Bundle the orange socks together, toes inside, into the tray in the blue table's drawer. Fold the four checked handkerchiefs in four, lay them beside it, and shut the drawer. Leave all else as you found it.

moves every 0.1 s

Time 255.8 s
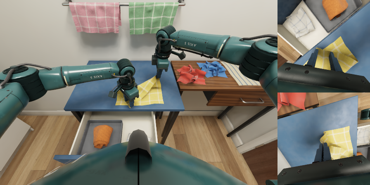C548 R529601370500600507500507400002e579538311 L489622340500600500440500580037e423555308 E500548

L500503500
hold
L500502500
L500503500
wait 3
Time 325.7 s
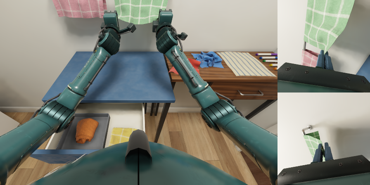C548 R528539406500488599500599512008e568582299 L475541406500488599500599512002e435582299 E500548

R500500481489500500500 L500497482489500500500
R500499487492500500500 L500497487492500500500
R500499492495500500500 L501498492495500500500
L500500497
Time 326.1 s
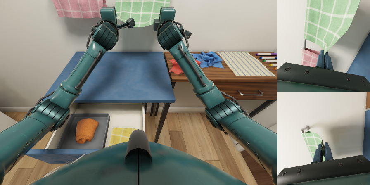C548 R528539400500500600500600500008e570581299 L475540400500500600500600500002e432581299 E500548

hold
R500500500 L500500500
hold
hold
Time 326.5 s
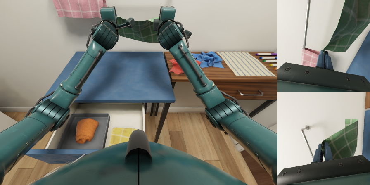C548 R528539400500500600500600500008e570581299 L475540400500500600500600500002e432581299 E500548

hold
hold
hold
hold
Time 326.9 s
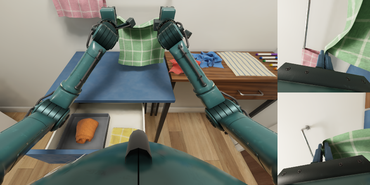C548 R528539400500500600500600500008e570581299 L475540400500500600500600500002e432581299 E500548

hold
hold
hold
hold
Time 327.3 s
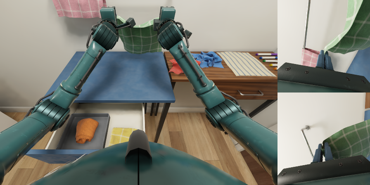C548 R528539400500500600500600500008e570581299 L475540400500500600500600500002e432581299 E500548

hold
hold
hold
hold
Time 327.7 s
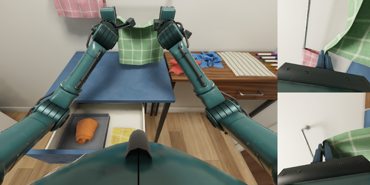C548 R528539400500500600500600500008e570581299 L475540400500500600500600500002e432581299 E500548

hold
hold
hold
hold
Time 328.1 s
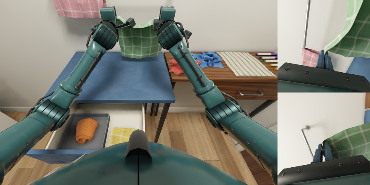C548 R528539400500500600500600500008e570581299 L475540400500500600500600500002e432581299 E500548

hold
hold
hold
hold
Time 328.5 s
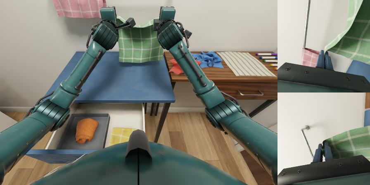C548 R528539400500500600500600500008e570581299 L475540400500500600500600500002e432581299 E500548

hold
hold
hold
hold
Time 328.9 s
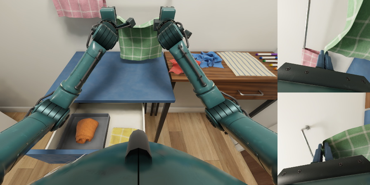C548 R528539400500500600500600500008e570581299 L475540400500500600500600500002e432581299 E500548

hold
hold
hold
hold
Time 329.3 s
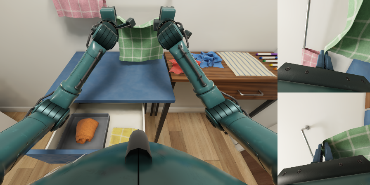C548 R528539400500500600500600500008e570581299 L475540400500500600500600500002e432581299 E500548

hold
hold
hold
hold
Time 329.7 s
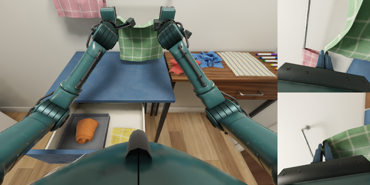C548 R528539400500500600500600500008e570581299 L475540400500500600500600500002e432581299 E500548

hold
hold
hold
hold
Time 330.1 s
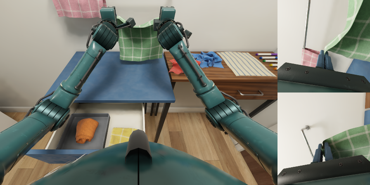C548 R528539400500500600500600500008e570581299 L475540400500500600500600500002e432581299 E500548

hold
hold
hold
hold
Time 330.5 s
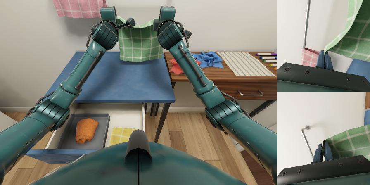C548 R528539400500500600500600500008e570581299 L475540400500500600500600500002e432581299 E500548

hold
hold
hold
R500500497498500500500 L500499497498500500500
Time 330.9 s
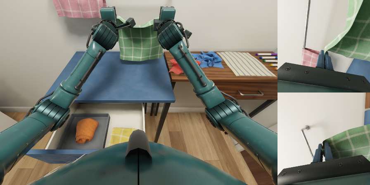C548 R528539400500500600500600500008e570581299 L475540400500500600500600500002e432581299 E500548

R500499493496500500500 L500499493496500500500
R500498488493500500500 L499498488494500500500
R501499485491500500500 L499498485491500500500
R501498480489500500500 L499498481488500500500
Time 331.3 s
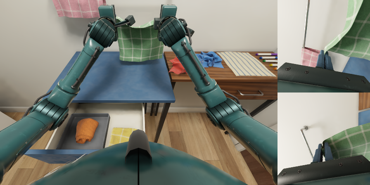C548 R528539395500509600500600491008e571580300 L475539395500508600500600492002e431580300 E500548

R501498476487500500500 L499497477487500500500
R500498474486500499500 L498498474486500500500
R500500474486500499500 L499499474486500500500
R500500474486500500500 L500499474486500500500
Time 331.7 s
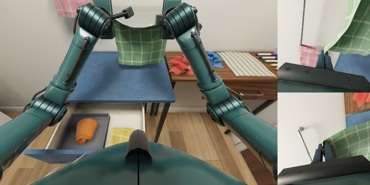C548 R528538385500528596500596472008e571577302 L474539385500527596500596473002e431577301 E500548

R501500473486500500500 L499499473486500500500
R500500472486500500500 L499499473485500500500
R500500472485500500500 L499500472485500500500
R501500472485500500500 L499501472486500500500e511492506
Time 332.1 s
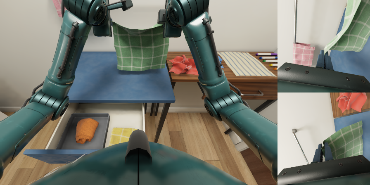C548 R528538373500546589500589454008e568573304 L474538373500546589500589454002e433572304 E500548

R500499472486500500500e497484508 L499501472486500500500e507489507
R499499471487500500500e528464511 L502500471486501500500e484472510
R499500471487500500500e552443510 L502499470486501500500e453447509
R503502469485500500500e554438504 L498501469485500500500e445438504
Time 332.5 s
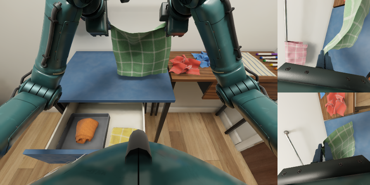C548 R528538361500562578500578438008e577559308 L474538361501562578499578438002e427560308 E500548

R503504469484500500500e539446499 L496503469485499500500e457443498
R502504469485500500500e527454496 L498504468485500500500e472452496
R501503469486500500500e520460496 L499504468485500499500e478460494
R501502471487500500500e514469494 L499503471486500499500e485471495
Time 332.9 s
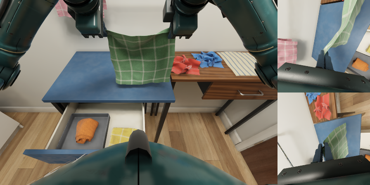C548 R529539348500577564500564423008e590539307 L473539348500577564500564423002e413540306 E500548

R501502475489500500500e509477495 L499502475488500500500e490477496
R501502482492500500500e506486497 L500502482492500500500e494484496
R500502488494500500500e503491498 L500502488494500500500e495490497
R500500494 L500501494
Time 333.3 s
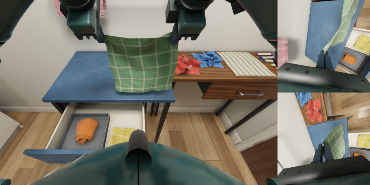C548 R529539340500584554500554416008e593532306 L473540340500584554500554416002e409533305 E500548

hold
R500500500
hold
hold
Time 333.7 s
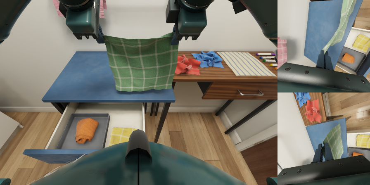C548 R529539339500585553500553415008e593532306 L473540339500585553500553415002e409532305 E500548

hold
hold
hold
hold
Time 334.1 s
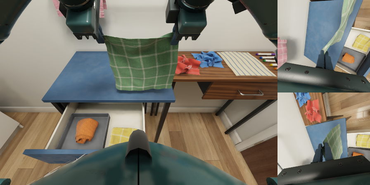C548 R529539339500585553500553415008e593532306 L473540339500585553500553415002e409532305 E500548

hold
hold
hold
hold
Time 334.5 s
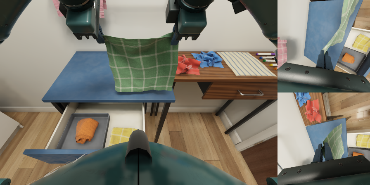C548 R529540339500585553500553415008e593532306 L473540339500585553500553415002e409532305 E500548

hold
hold
hold
hold
